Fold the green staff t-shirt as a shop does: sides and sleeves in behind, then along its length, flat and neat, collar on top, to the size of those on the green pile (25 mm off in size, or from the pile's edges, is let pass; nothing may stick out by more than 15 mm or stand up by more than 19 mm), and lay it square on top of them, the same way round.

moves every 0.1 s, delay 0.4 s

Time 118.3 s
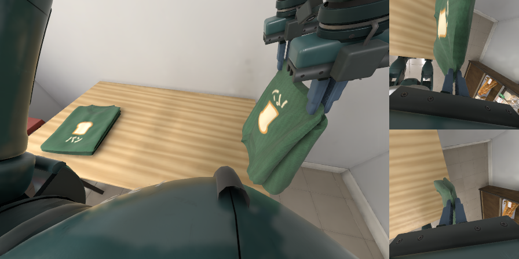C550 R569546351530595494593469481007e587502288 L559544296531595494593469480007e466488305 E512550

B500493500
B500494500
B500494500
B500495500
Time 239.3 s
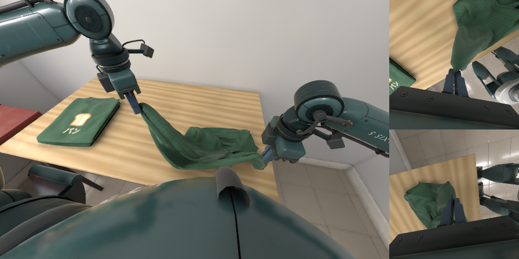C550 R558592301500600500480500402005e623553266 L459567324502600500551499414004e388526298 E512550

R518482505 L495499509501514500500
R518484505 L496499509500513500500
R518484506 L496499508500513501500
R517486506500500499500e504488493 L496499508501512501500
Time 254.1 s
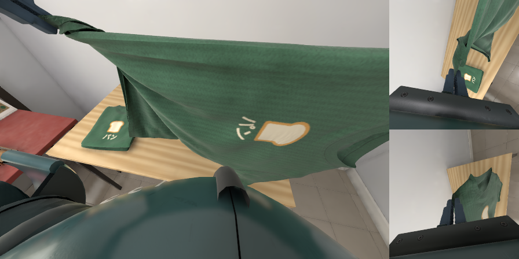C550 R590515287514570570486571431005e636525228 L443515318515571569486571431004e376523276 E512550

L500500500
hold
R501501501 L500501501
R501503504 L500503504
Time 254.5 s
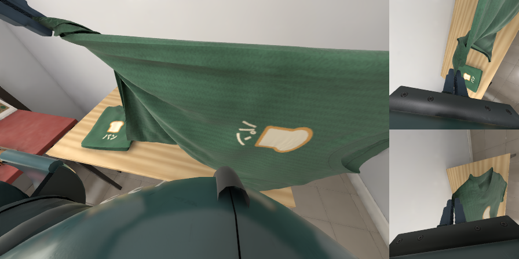C550 R590515285513571570486571431005e636526227 L443515316515570569486571431004e375524276 E512550

R502506507499501500500 L501506507499500500500
R502507508 L501507509
R502507509499500500500 L501507509499500500500
R502508509 L502508509
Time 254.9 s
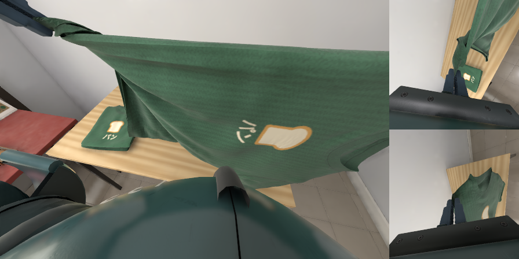C550 R590515285513571570486571431005e636526227 L443515316515571569486571431004e375524276 E512550

R503508510499500500500 L502509510499500501500
R503510510 L501510512
R503510512499500500500 L502510513499500500500
R503511512 L502511513499500500500
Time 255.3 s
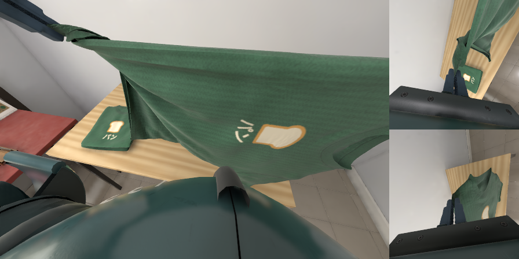C550 R591518289514572568486570430005e636527227 L444518320515572568486570430004e375525276 E512550

R503511513499500501500 L502512513499500500500
R503512514498500501500 L502512514499499501500
R503513515498500500500 L503513515498499501500
R504514515498500500500 L503514516
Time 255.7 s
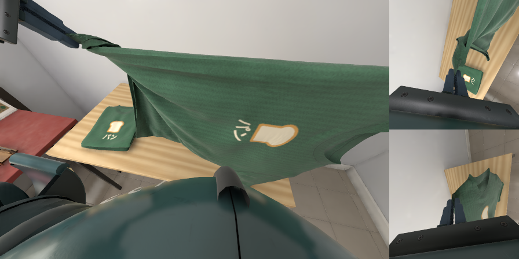C550 R592522293513573567486568428005e636528227 L445523325515573567485568428004e375526277 E512550

R504514516498500500500 L503515516498500501500
R503515516498501500500 L503515516498500501500
R503515517498500501500 L503516518498500501500
R504516518497500501500 L503516519497500501500
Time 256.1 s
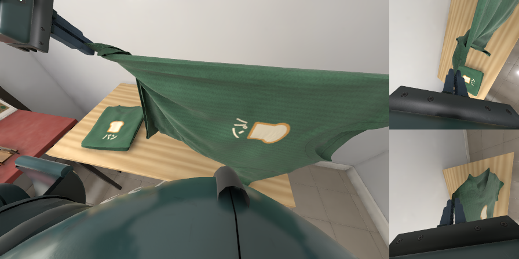C550 R593528300513575565485566427005e636530228 L446528331514575565485566427004e376527278 E512550

R504517518497500500500e500501506 L503517518
R504517519498500500500 L503517519498500500500e503499505
R504516519498500501500 L503518519497500501500
R505518519497500501500 L503518520497499501500
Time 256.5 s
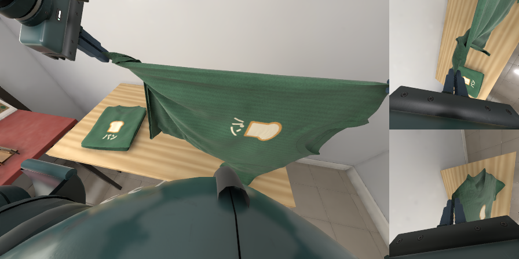C550 R594535307512577562485563424005e636531231 L448535338513577562484563424004e377528281 E512550

R505519520497500500500 L504519520497499501500
R504518521497500500500 L503518521498500501500
R504518521497501501500 L503519521498500501500
R504519521497500501500 L503520521497500501500
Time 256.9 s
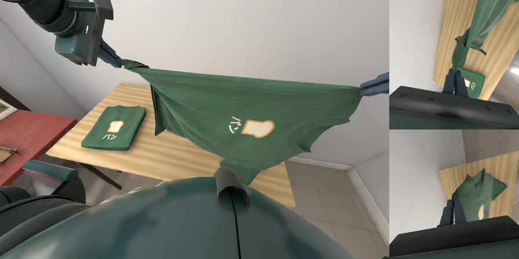C549 R596542316511580559484560422005e636532235 L450542347513580558484560422004e379527284 E512550

R505519521497500500500 L504519522497500501500
R505519521498500500500 L504519521497500500500
R505520521497500501500 L504519521498500500500
R505519522 L503520522498500501500
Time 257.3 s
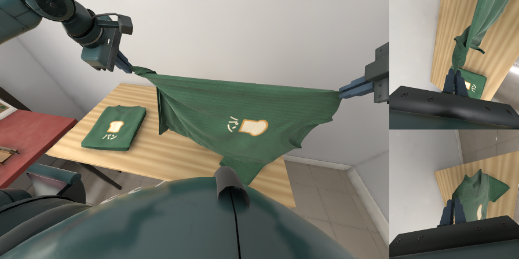C550 R598550324511583555484556419005e635534241 L451550355512583555483556419004e381528290 E512550

R505519522498500500500 L503519523498499501500
R505519523498500500500 L504519523e511501513
R505518523 L504519523499500501500e511499512
R505518523 L504518523
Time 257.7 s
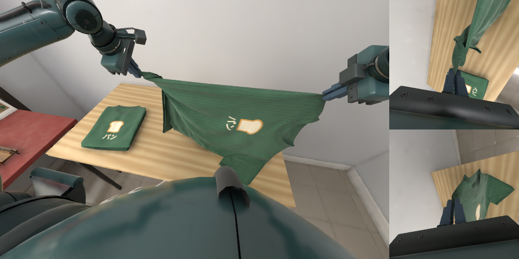C550 R600560334510586551483552416005e634536247 L454560365512586550483552416004e385529296 E512550

R505518524499501500500 L504517524499500500500
R505517524 L504518524
R505518524499500500500e492503516 L503518524
R505518523e492503515 L503517523499500501500
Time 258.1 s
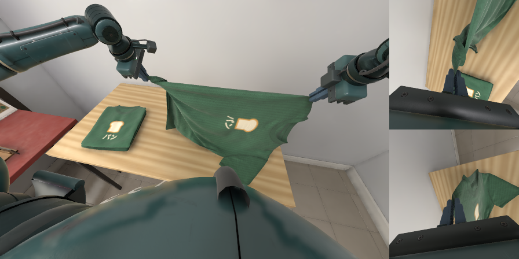C550 R602568344510587548483549415005e631539254 L456569375511587548482549415004e391530302 E512550

R505516523500500501500 L504516522
R506517522499500501500 L504517522
R505517521 L504517521500500500500
R504517520 L503516520
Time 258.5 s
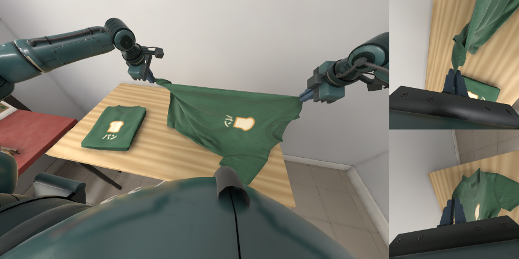C550 R604577355510588546483547414005e628542261 L458577386511588546482548414004e396532308 E512550

R504516519499501500500 L503516519499499501500
R504516518 L503516518
R504517517 L502517517
R504517515 L502516515500500500500
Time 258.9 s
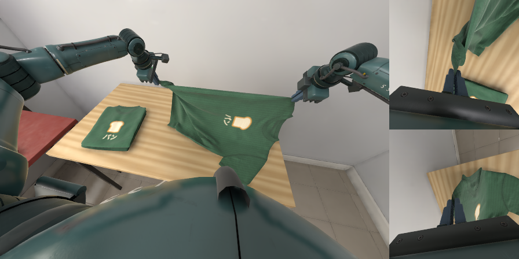C550 R606585365508589545482546413005e623544269 L460585395510589545482546413004e404535313 E512550

R504516514 L502516514
R503516513 L502516513
R503516512501500499500 L502516512502500500500
R503516511502500499500 L501516512503500500500
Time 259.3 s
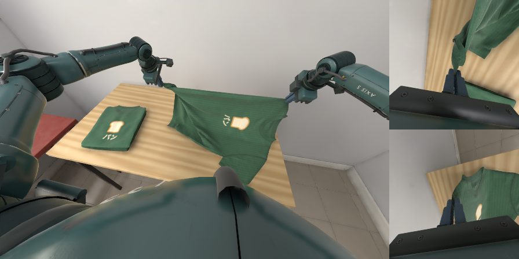C550 R607593373508589544482545412005e618547275 L462593403510589544482545412004e411539318 E512550

R502515511503500499500 L501515511503500500500
R502515510504500499500 L501515510503500500500
R503514509 L500514509504500500500
R502513508503500500500 L501513508503500500500
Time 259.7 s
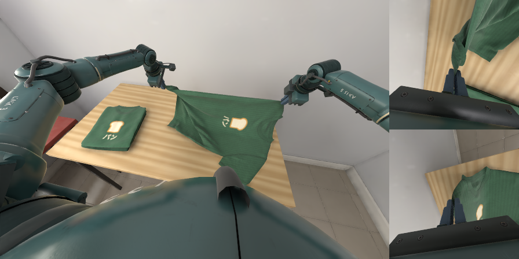C550 R609599378509589544482545413005e613550280 L463599409510589544482545412004e418543321 E512550

R501513507503500500500 L501513508503500500500
R502513506502500499500 L501512507503500500500
R502511506502500499500 L500512506502499500500
R502511505502500499500 L500511505502499500500
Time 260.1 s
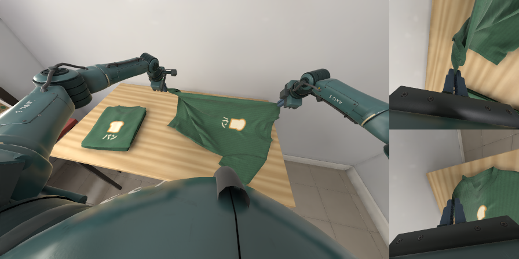C550 R610607383510587548483549415005e610553282 L464607414511587548482549415004e422547322 E512550

R502510504502501500500 L500510504502500500500
R501508504502501500500 L500508504502500500500
R501506503 L500505503
L499503502
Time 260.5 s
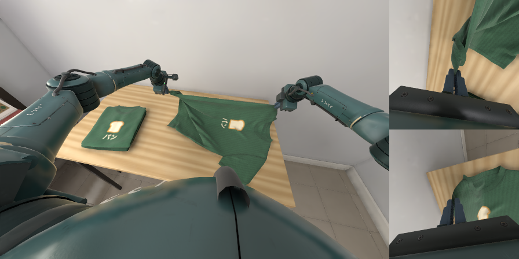C550 R610612386510585551483552416005e607556284 L465612417511585551482552417004e425551322 E512550

hold
L500500500
hold
hold
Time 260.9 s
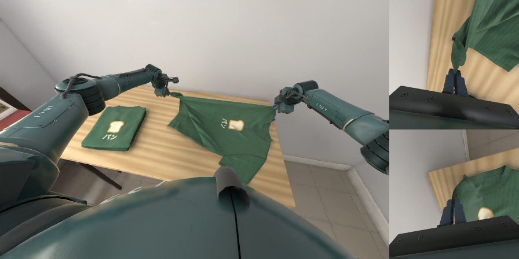C550 R611616388511584553483554418005e605558285 L465616419512584553483554418004e427553322 E512550

hold
hold
hold
hold
hold
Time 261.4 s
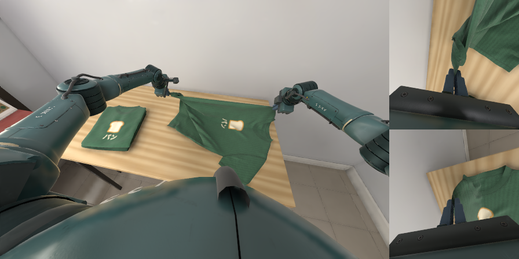C550 R611617388511584553483554418005e605558285 L465617419512584553483554418004e428553322 E512550

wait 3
R500503500e501503500 L499503500e498500501
R500510500e501509500 L499510500e498506501
R501517500e500517500 L500517500e499516500
R501522501e499522500 L500522500e500522499
R500527500e498524500 L500527500e501525500
R500527500e499525500 L500527501e502525500
